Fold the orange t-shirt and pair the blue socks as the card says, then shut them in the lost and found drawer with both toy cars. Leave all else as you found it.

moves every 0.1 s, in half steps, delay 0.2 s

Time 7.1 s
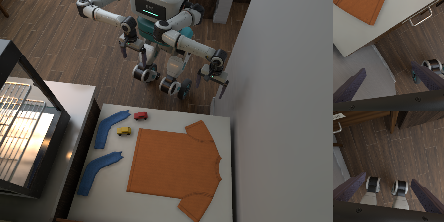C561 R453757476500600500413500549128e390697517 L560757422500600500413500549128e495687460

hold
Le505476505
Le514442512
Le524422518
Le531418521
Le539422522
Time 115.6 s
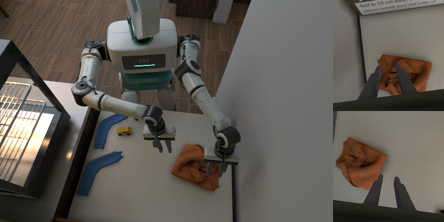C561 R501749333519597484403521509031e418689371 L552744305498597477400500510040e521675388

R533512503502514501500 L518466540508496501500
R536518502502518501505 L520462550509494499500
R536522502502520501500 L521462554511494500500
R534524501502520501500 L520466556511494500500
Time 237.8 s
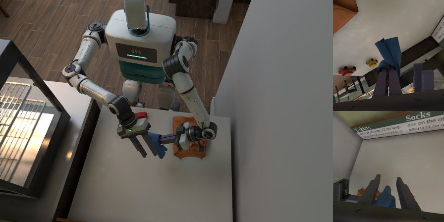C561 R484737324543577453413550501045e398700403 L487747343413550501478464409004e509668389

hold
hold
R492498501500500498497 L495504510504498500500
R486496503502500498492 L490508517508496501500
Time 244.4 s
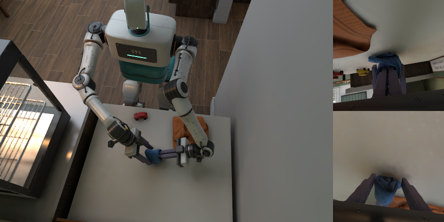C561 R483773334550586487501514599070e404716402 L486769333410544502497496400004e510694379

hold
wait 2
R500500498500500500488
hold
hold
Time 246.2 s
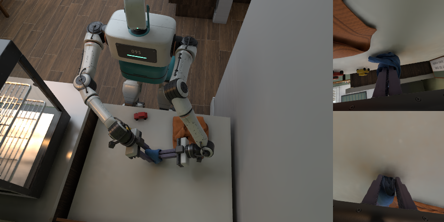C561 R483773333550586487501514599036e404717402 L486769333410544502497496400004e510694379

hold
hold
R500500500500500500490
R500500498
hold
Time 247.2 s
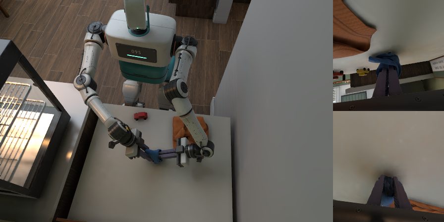C561 R483773333550586487501514599016e405716402 L486769333410544501497496400004e510694379

hold
R500500500500500500492
R500500500500500500492
R500500500500500500495
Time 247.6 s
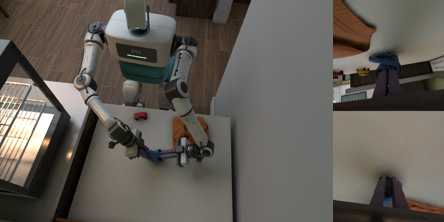C561 R483773333550586487501514599016e405716402 L486769333410544501497496400004e510694379

R500500500500500500495
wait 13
L500500500500500500510
L500500500500500500509
hold
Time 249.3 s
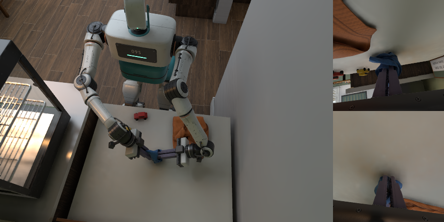C561 R483773333549586487501514599008e405716402 L486769333410544502496496400004e510694379

hold
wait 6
L502498500
L506496501
L512494499
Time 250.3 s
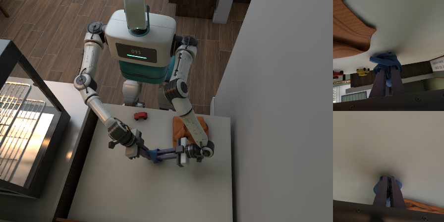C561 R483773333549586487501514599008e405716402 L486769333410544501497496400013e510694379

L518492500
L522490500502498500500
L522490500
L522490500
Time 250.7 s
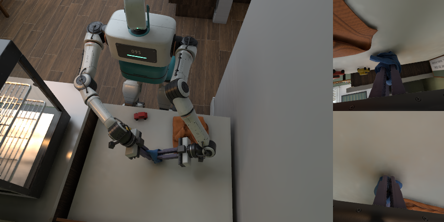C561 R483773333550586487501514599008e405716402 L489768333410544502497496400013e512694379

L522490500
L522488498
L520488500
L520488500
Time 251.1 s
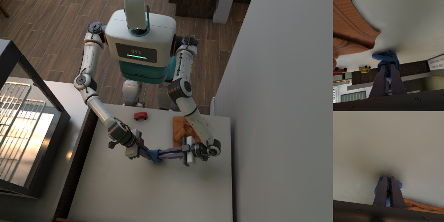C561 R483773333550586487501514599008e405716402 L493766333410544501497497400013e514693379

L520488500
L518488500
L512490499
L506494499
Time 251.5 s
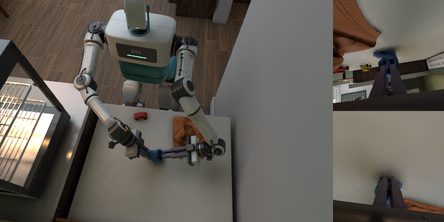C561 R483773333550586487501514599008e405716402 L498763333410544501497497400013e517692379

hold
L502500500
hold
hold
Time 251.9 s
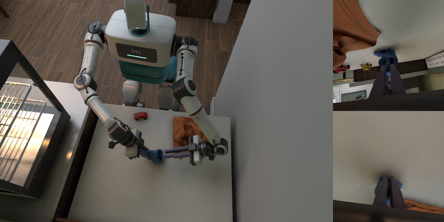C561 R483773333549586487501514599008e405716402 L500762333410544501497497400013e518691379

R498488502 L498494500506494499500
R496476504500502502500 L496488500512490495504
R491462505500504504500 L494480497519486494500
R489456507502504504500 L494478497525482494507
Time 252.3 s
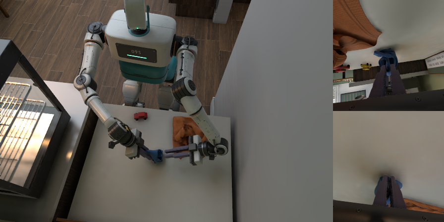C561 R483772333549586487501514599008e404716402 L500761333410544500499499400013e518691379

R487454509502502504500 L496478498527480494500
R487456511502502504500 L496478498527480494500
R483458512501504506500 L494478499527478494500
R481460512499504506500 L494480499525480494505
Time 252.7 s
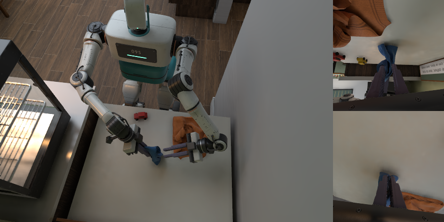C561 R481763335547587486503514599008e402711402 L499757332412548497512516402020e514685381

R481462514500504504500 L494482499525480494500
R478462516502504504500 L494484499527480494503
R474464520501504506500 L494486499526478496500
R470464519501504506500 L494488499524478498500
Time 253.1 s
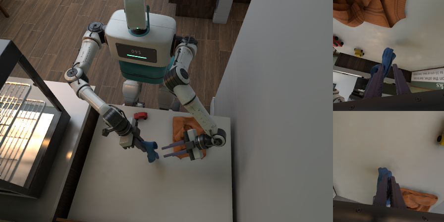C561 R476753338542589485506514599008e396704403 L497752332416554493530536412028e508678384

R468466523501504506500 L494486499522476498500
R468468523501504506500 L492486499522476498505
R466472525501506506500 L494488499524476500500
R466474525502506504500 L494488499524476500503
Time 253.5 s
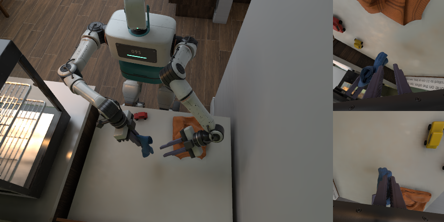C561 R470746342538591484508514599008e391700404 L496749332418556489544548424028e505675387

R466478525502504504500 L492488499524476500500
R465482527501504506500 L492490501524476498500
R463486527501506508500 L494492501524476498500
R463488527501508508500 L494490501522478500505
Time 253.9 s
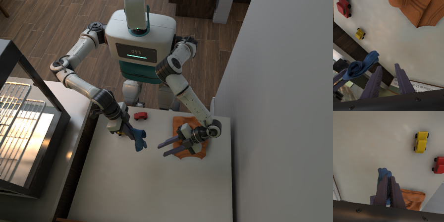C561 R463741347534592483511514598008e384696406 L495747332421559485556561444036e501672390

R461488529503508508500 L492492501522478500500
R461490529503506506500 L492494501524476498503
R459492530501506506500 L492494501524476498500
R461494531501508506500 L494496501522476498500e493480515
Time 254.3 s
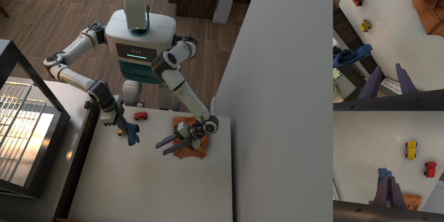C561 R455738353528594482516514598008e378693410 L493745332424563482565568466041e497669393

R468496523501506506500e479496512 L496498504518482500500
R478498516502504504500e487502507 L496498504512488501500e505482511
R489502509 L498500500506494501500
hold
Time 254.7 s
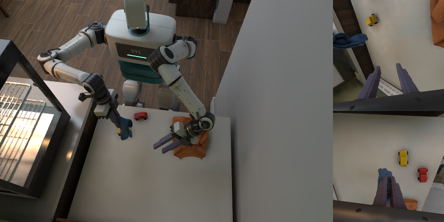C561 R446736360522596481520514597008e371691414 L492744333428567480569572491044e495665397

hold
R500500498 L500502500
hold
hold
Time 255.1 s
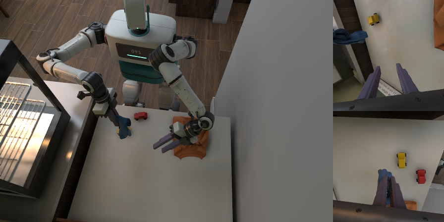C561 R445736361522596482520514597008e370692414 L492744333428567480569572493044e496665397

hold
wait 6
E494500
E477499
E451498
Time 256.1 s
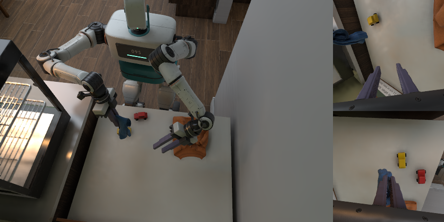C561 R445736361522596482520514597008e370692414 L492744333428567480569572493044e496665397

E421498
E392497
E368496
E350495
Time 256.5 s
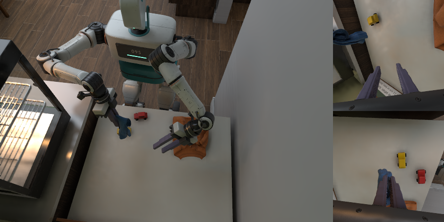C561 R445736361522596482520514597008e370692414 L492744333428567480569572493044e496665397

E340495
E337495
E342496
E354496
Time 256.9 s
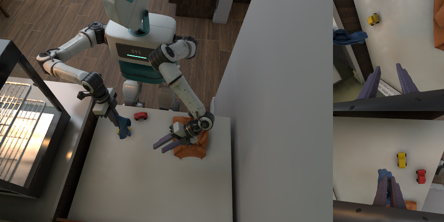C561 R445736361522596482520514597008e370692414 L492744333428567480569572493044e496665397

E374497
E399497
E430498
hold
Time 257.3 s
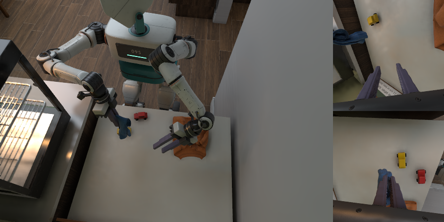C561 R445736361522596482520514597008e370692414 L492744333428567480569572493044e496665397

hold
hold
hold
hold
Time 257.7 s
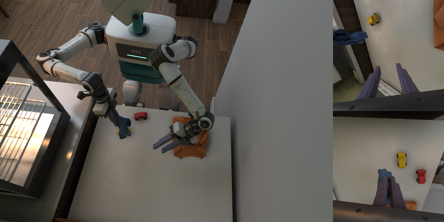C561 R445736361522596482520514597008e370692414 L492744333428567480569572493044e496665397

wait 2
E502500
E517500
E542501
E573502
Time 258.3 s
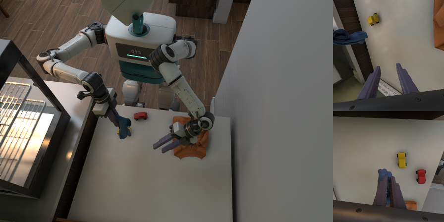C561 R445736361522596482520514597008e370692414 L492744333428567480569572493044e496665397

E602503
E628504
E647505
E658505
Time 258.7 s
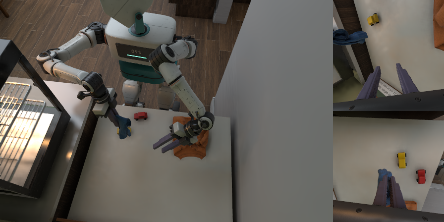C561 R445736361522596482520514597008e370692414 L492744333428567480569572493044e496665397

E661505
E655505
E641504
E619504
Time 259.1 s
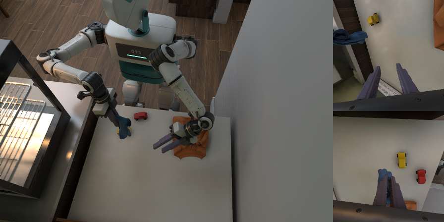C561 R445736361522596482520514597008e370692414 L492744333428567480569572493044e496665397

E591503
E559502
hold
hold
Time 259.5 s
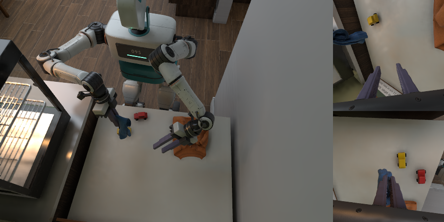C561 R445736361522596482520514597008e370692414 L492744333428567480569572493044e496665397

hold
hold
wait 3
Le508490502
Le524476506
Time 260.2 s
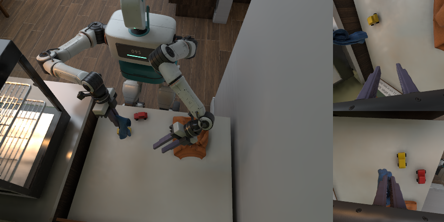C561 R445736361522596482520514597008e370692414 L492744333428567480569572493044e496665397

Le536468508
Le536470508
hold
hold
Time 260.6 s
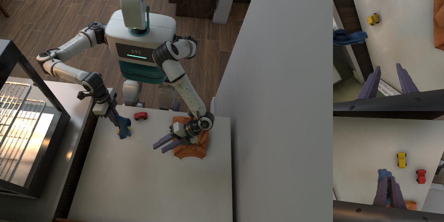C561 R445736361522596482520514597008e370692414 L492744333428567480569572493044e500661398

hold
B497500503
B486500514
B470499530
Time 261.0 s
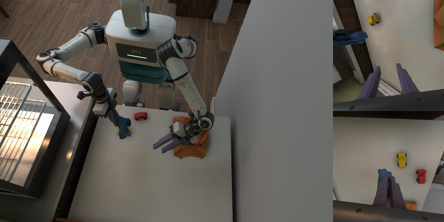C561 R445736361522596482520514597008e370692414 L492744333428567480569572493044e503659398

R504496504 L504496504 B456498544
B449498550
B450498549
L500500500 B458498542
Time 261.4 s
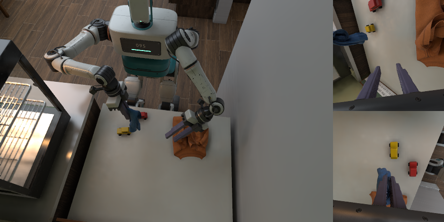C561 R462736375524596485508514599008e382691419 L512744354431567471569572501044e515659420

R500502498500500500500 B471499530
R498502498 B487500514
R496502497 L497504495 B493500503
B486500500
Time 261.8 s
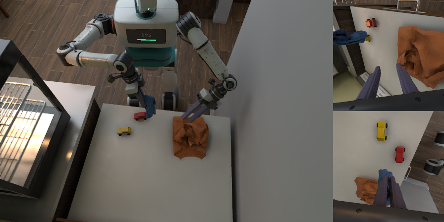C561 R474736389525596486499514599008e390691424 L526743372434567465569572507044e522659436

B473500502
B460500504
B450500505
L500498502 B443500506
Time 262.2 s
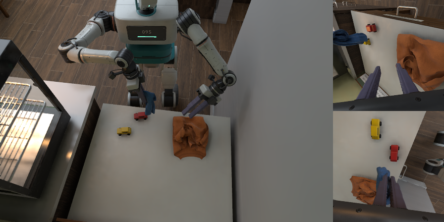C561 R475736399525596487499514599008e390691435 L526744382434567465569572508044e523659448

B439499506
B437499507
B437500507
B439500506
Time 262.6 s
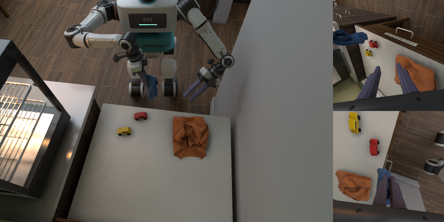C561 R476736422525596487497514599008e391691453 L528744406435567464569572509044e523659468

B444500506
B452500505
B462500504
B473500503
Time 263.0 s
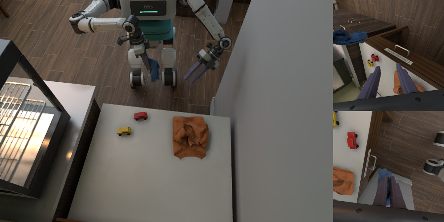C561 R477736448525596487495514599008e392691478 L529744433436567462569572511044e524659496

B484499502
B493500497
B491500484
B480501467
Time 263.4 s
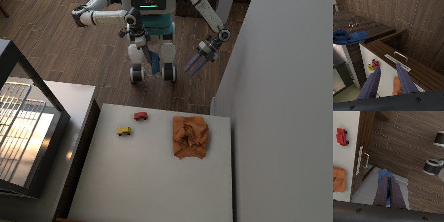C561 R478736459525596488495514599008e392691490 L530744444436567462569572511044e524659510

R497498503 L496498501 B469501453
B465501447
L498500500 B469501452
B478501465
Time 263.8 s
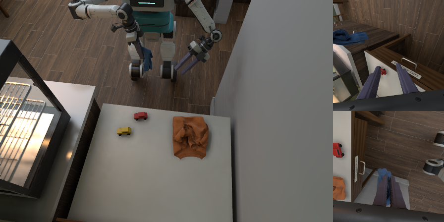C561 R464736468524596485505514599008e384691505 L514744448432567469569572504044e517659513

B490501484
R502502496 L504502498
R502502496 L504502498
hold
